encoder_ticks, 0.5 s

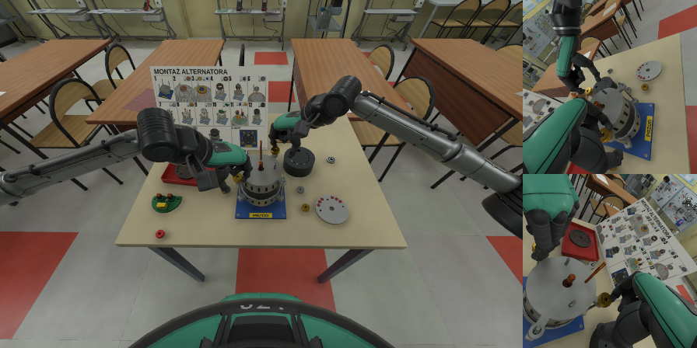R joints 62 43 -62 107 65 -64 7, 495 -63 987, 1 0 -100, 65 76 1, 22, tips 15 22 124, 14 75 126, 7 43 74, -10 40 66, -21 39 60. L joints 59 56 -65 132 60 -64 22, 378 61 988, 0 0 -100, -64 77 0, 20, tips 15 -22 124, 15 -71 125, 7 -43 74, -10 -40 66, -22 -39 59. Torso joints 315. Base. Head 0 48. Camera 104 -1 1365, 63 0 -78, 0 -100 0
2755,2543,1342,3261,2791,1321,2129,22,15,22,124,14,75,126,7,43,74,-10,40,66,-21,39,60,2718,2687,1308,3547,2733,1320,2295,20,15,-22,124,15,-71,125,7,-43,74,-10,-40,66,-22,-39,59,315,0,0,2048,2047,2593

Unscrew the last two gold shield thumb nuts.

2749,2544,1337,3301,2772,1311,2165,8,15,22,124,17,66,125,7,43,74,-10,40,66,-22,39,59,2718,2700,1317,3521,2764,1336,2255,20,15,-22,124,15,-71,125,7,-43,74,-10,-40,66,-21,-39,59,315,0,0,2048,2047,2593
